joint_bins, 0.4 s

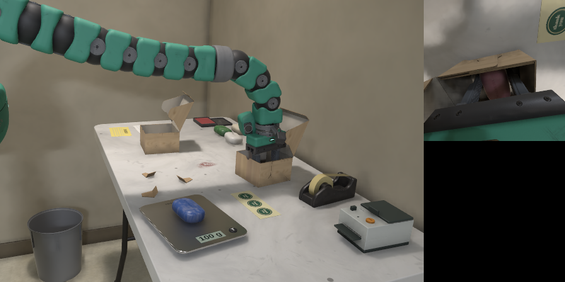R joints -1 36 2 -4 2 28 -104, 805 -33 23, 6 1 -100, -98 -17 -6, 54. Torso joints 404. Camera 238 -988 458, 36 88 -30, 93 -37 4

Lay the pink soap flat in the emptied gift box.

137 130 122 125 124 130 131 113 129
